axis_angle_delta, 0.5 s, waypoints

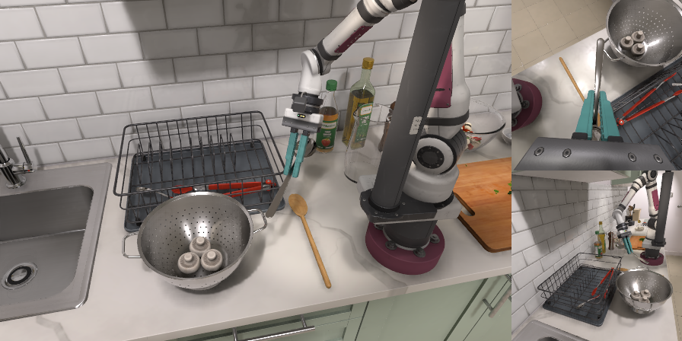R 101 260 1081, -41 24 -88, 50 87 0, 9. Camera -530 392 1600, 78 -6 -63, -9 -100 -1

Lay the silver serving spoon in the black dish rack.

position: 6.5 11.3 1.5; rotation: 0.08 -0.03 -1.00 33.3; gripper: 0.0
